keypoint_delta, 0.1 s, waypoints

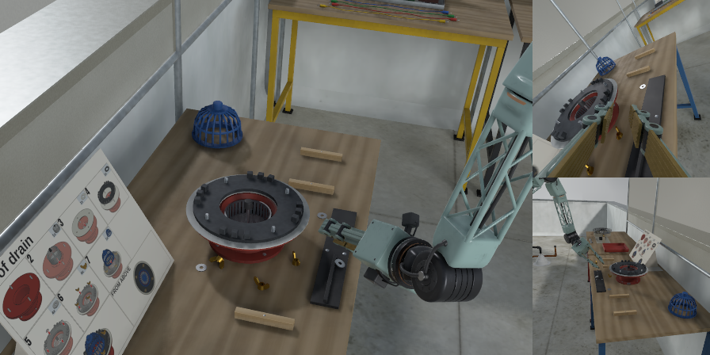R 194 823 1038, -41 41 81, 77 64 6, 34. Base. Camera 931, 3 55 83, 100 -5 0

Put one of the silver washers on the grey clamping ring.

R536529512450482458450458504 B499500500
